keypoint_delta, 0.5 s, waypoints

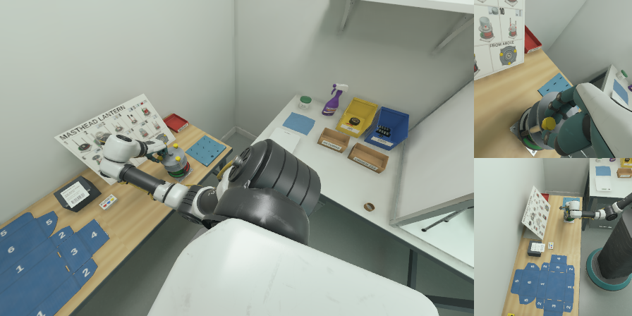R -352 582 425, 0 100 0, 33 0 95, 18, tips 15 30 124, 24 64 126, 5 61 124, -10 43 56, -22 42 51. Base. Head -69 54. Camera 1553, 0 81 59, 100 0 0

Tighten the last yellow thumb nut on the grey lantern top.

R501499502540501503461501497t500499500i500501500m501504501r500499504l500499503 B500500500 E500500
